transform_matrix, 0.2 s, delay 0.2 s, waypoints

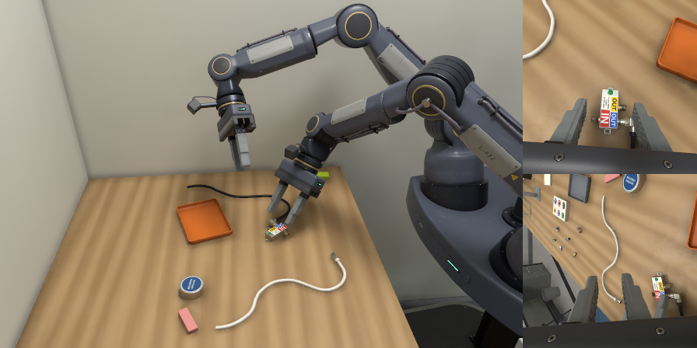R 592 -178 204, -3 73 -68, 23 -66 -71, 26. L 504 -162 61, 54 30 -79, 48 -88 0, 52. Camera 729 657 723, -18 -82 -54, -98 22 -1
right matrix: 0.973 0.231 -0.025 0.592 0.176 -0.661 0.729 -0.178 0.152 -0.714 -0.684 0.204; gripper: 0.026
left matrix: 0.691 0.482 0.539 0.504 0.380 -0.876 0.297 -0.162 0.615 0.000 -0.788 0.061; gripper: 0.052

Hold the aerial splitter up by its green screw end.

right matrix: 0.972 0.232 -0.020 0.592 0.174 -0.663 0.728 -0.178 0.156 -0.712 -0.685 0.204
left matrix: 0.690 0.481 0.541 0.510 0.379 -0.877 0.297 -0.158 0.617 0.000 -0.787 0.053
